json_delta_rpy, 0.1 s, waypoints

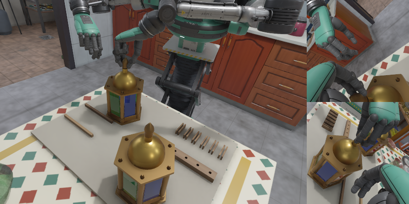R 483 -272 221, 5 -1 -100, 49 87 1, 30, tips 15 24 124, 24 69 125, 7 69 125, -10 41 65, -21 39 59. L 509 -112 233, 22 -6 -97, 2 100 -6, 10, tips 15 -34 124, 25 -58 125, 6 -59 125, -11 -42 56, -22 -41 52. Base. Camera 1015 194 515, -75 -28 -60, -41 91 10

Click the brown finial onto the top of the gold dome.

{"right": {"position": {"x": 0.3, "y": 0.2, "z": -0.2}, "thumb": {"thumb_x": 0.2, "thumb_y": -0.5, "thumb_z": 0.0}, "index": {"index_x": 0.0, "index_y": 0.1, "index_z": 0.0}, "middle": {"middle_x": 0.0, "middle_y": 0.1, "middle_z": 0.0}, "ring": {"ring_x": -0.1, "ring_y": -0.2, "ring_z": -0.8}, "little": {"little_x": 0.3, "little_y": 0.0, "little_z": -0.2}}, "left": {"position": {"x": 0.7, "y": -0.5, "z": 12.4}, "rotation": {"roll": -0.1, "pitch": 0.0, "yaw": 0.0}, "grip": 0.00, "thumb": {"thumb_x": 1.2, "thumb_y": -12.6, "thumb_z": -4.0}, "index": {"index_x": -1.9, "index_y": 6.4, "index_z": -1.9}, "middle": {"middle_x": 0.1, "middle_y": 6.5, "middle_z": -2.8}, "ring": {"ring_x": -0.2, "ring_y": -0.2, "ring_z": -0.3}, "little": {"little_x": 0.8, "little_y": 0.2, "little_z": 0.5}}, "base": {"forward": 0.2, "left": -0.4, "turn_left": 0.0}}
